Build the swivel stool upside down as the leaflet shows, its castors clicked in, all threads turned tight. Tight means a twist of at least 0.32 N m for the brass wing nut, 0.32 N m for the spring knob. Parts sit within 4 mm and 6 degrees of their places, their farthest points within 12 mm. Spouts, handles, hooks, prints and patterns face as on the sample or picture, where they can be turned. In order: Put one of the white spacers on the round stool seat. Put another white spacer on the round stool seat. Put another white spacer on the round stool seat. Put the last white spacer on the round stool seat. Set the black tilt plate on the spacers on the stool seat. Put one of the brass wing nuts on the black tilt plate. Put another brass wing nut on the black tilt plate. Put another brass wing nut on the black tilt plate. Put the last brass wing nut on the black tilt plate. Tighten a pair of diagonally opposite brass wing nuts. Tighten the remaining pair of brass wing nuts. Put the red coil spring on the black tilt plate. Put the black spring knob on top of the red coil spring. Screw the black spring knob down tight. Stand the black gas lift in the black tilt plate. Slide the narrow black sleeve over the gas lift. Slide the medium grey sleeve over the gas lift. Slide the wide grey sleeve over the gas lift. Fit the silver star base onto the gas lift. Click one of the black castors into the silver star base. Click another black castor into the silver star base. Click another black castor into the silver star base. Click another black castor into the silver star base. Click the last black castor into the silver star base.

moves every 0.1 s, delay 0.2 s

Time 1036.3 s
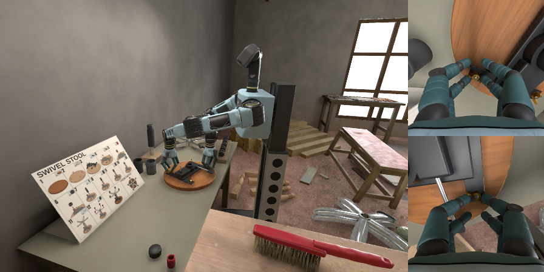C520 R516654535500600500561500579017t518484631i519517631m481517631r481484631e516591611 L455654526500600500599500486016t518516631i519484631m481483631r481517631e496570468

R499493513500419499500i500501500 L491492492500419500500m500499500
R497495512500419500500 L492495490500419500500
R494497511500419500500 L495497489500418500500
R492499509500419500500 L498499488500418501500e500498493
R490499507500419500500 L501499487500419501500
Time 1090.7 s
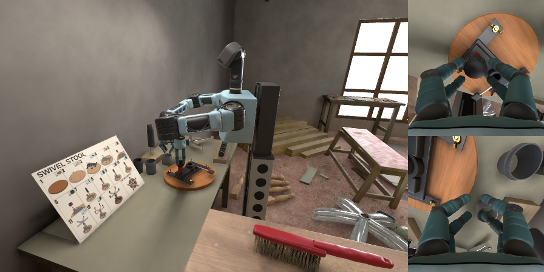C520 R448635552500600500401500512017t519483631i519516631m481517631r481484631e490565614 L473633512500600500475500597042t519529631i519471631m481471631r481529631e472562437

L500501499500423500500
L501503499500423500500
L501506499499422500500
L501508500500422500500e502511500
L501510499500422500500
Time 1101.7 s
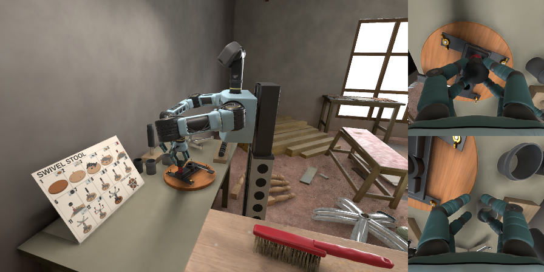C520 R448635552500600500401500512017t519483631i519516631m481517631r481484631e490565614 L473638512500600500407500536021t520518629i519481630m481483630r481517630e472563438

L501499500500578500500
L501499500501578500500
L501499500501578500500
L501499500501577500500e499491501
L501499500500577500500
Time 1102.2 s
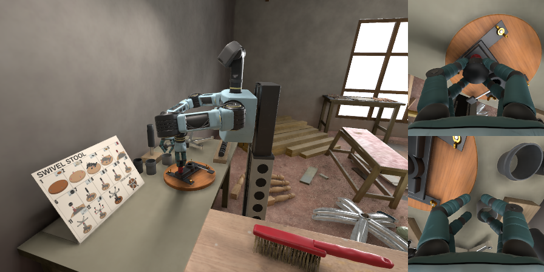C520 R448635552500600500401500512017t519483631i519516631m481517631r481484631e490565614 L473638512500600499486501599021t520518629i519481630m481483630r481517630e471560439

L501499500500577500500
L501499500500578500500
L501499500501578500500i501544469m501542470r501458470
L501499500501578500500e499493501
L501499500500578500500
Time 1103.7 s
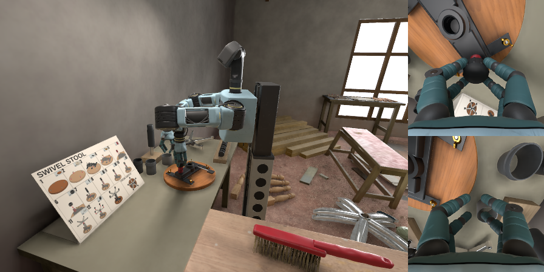C520 R448636552500600500401500512017t519483631i519516631m481517631r481484631e490565614 L472638511500600500537500407026t520520630i519478631m481481631r481519631e470553441

Lt499506501i500495500m500491500
Lt499502501i500498500m500496500r500503500
L501497500500488500500m500500501
L501494500500465500500m500501500e500495501
L501490500500444500500m500501500e501497498
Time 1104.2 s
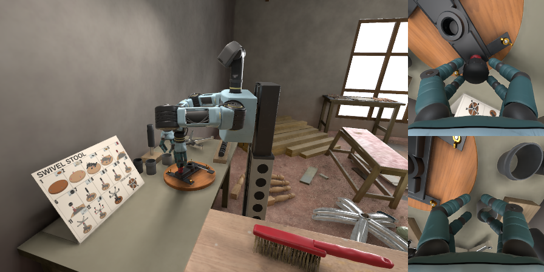C520 R448635552500600500401500512017t519483631i519516631m481517631r481484631e490565614 L473638511500600500535500406041t519529631i519471631m481470631r481528631e470553441

L501488500500430500500e501496497
L501489500500425500500
L502493500500423500500
L502497500500423500500
L502499500500423500500
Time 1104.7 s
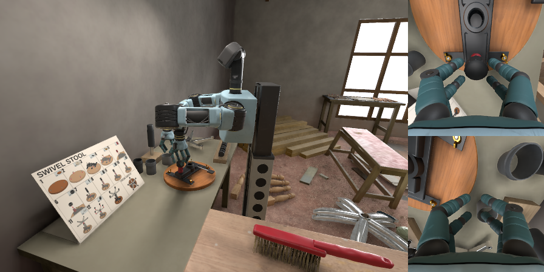C520 R448635552500600500401500512017t519483631i519516631m481517631r481484631e490565614 L473634512500600500587500451041t518528631i519471631m481471631r481528631e471552440

L501499500500422500500
L501500500500422500500e500504500
L501500500500422500500
L501500500500423500500
L501499500500423500500
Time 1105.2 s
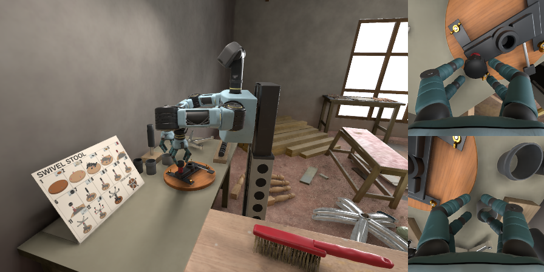C520 R448636552500600500401500512017t519483631i519516631m481517631r481484631e490565614 L473634512500600500585500552041t518528631i519471631m481471631r481528631e471554439

L500499500500423500500
L500499500499422500500e499503501
L500500500500422500500
L501500500500422500500
L501500500500423500500
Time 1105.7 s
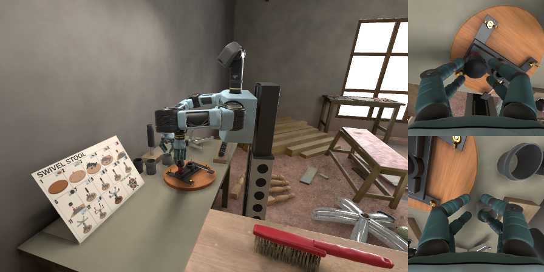C520 R448635552500600500401500512017t519483631i519516631m481517631r481484631e490565614 L473634512500600500496500600041t518528631i519471631m481471631r481528631e471556439

L500500500499423500500
L500501499499423500500
L500503499500422500500e501508500
L500506499500422500500
L501509499500422500500
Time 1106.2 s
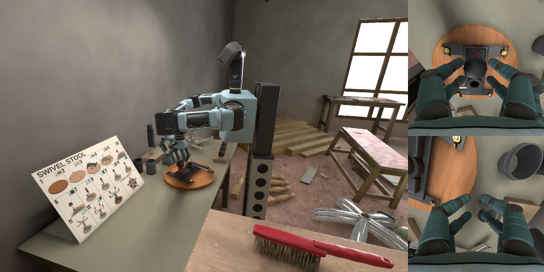C520 R448636552500600500401500512017t519483631i519516631m481517631r481484631e490565614 L473634512500600500411500545041t518528631i519471631m481471631r481528631e471558439

L501510499500422500500e501512500
L501509499500435500500t500495500i500504500m500505500r500496500
L501505500500458500500
L501502500t500495500i500505500m500505500r500496500
Lt500495500i500504500m500505500r500496500
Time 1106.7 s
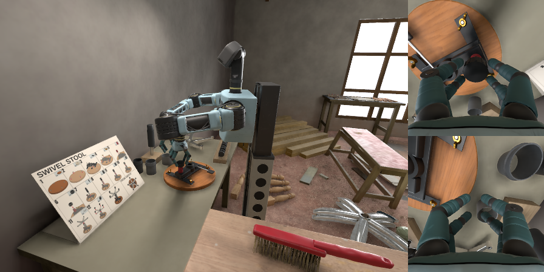C520 R448636552500600500401500512017t519483631i519516631m481517631r481484631e490565614 L472637512500600500416500446039t518527631i519472631m481472631r481528631e471562438

Lt500495500i500504500m500505500r500496500
Lt500501500i500504500m500505500r500496500
Lt500501500i500499500m500499500r500496500
Li500499500m500499500r500496500
Lt500492498i500510498m500510497r500492498
Lt500480492i500529488m500529487r500473488
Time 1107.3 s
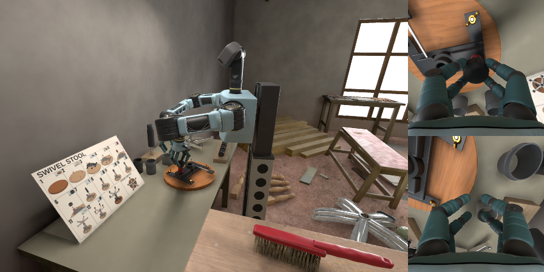C520 R448635552500600500401500512017t519483631i519516631m481517631r481484631e490565614 L472638512501600500427500432030t518523631i519477631m481478631r481521631e472563438

Lt500476489i500536482m500536481r500466482
Lt500477490
L501499499500512501500t499476489i500537479m500534481r500467481
L501499499500535501500t499474488i500539477m500535479r500466479
L501499499500556501500t499472485i500543472m500538474r500463475
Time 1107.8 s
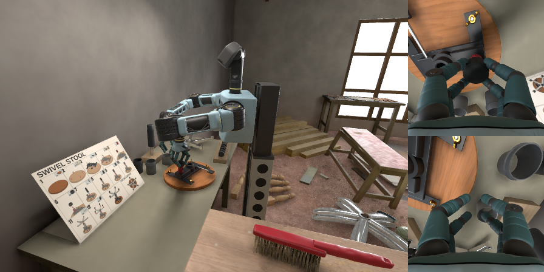C520 R448636552500600500401500512017t519483631i519516631m481517631r481484631e490565614 L472638512501600500427501432024t519520630i519479631m481483630r481517630e472563438

L501500499500569500500t499470484i500545470m500540472r500461473
L501500499500575500500i500545469e498490504
L501500499500577501500
L501500499500577501500i500544470
L501500499500577501500
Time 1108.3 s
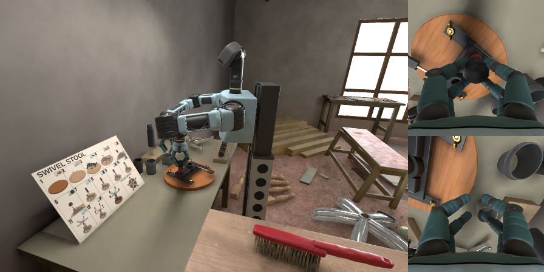C520 R448636552500600500401500512017t519483631i519516631m481517631r481484631e490565614 L473638512501600500400501503024t520519630i519479631m481484630r481515629e471561439

L500500499500577500500
L500500499501577500500
L500501499501577500500e499490502
L500501499501577500500
L499501500501577500500
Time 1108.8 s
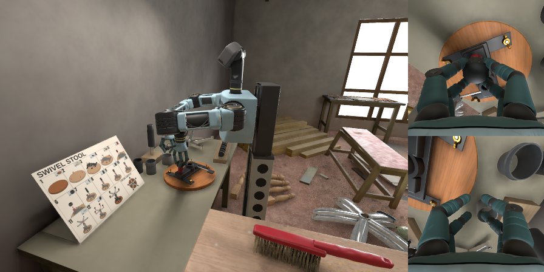C520 R448635552500600500401500512017t519483631i519516631m481517631r481484631e490565614 L473638512500600499453501588024t520519630i519479631m481485630r481515629e471558440

L499501500501577500500
L499501500501577500500
L499501500501578500500
L500502501501578500500
L500502501500577500500i501545469m501539473r501463474e499493504
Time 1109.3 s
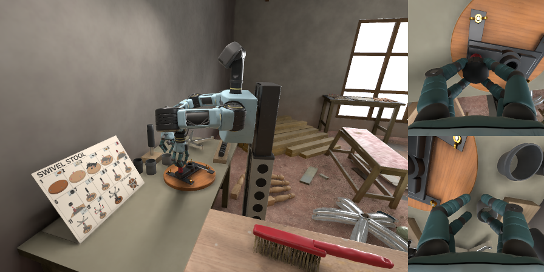C520 R448635552500600500401500512017t519483631i519516631m481517631r481484631e490565614 L473638511500600500553500585024t520519630i519479631m481485630r481515629e470555441

L500502501500577500500
L500502502500577499500
L501502502500578499500
L501502502500578499500i501545469m501538474r501463475
L501502502500565500500i501545469m501538474r501463475
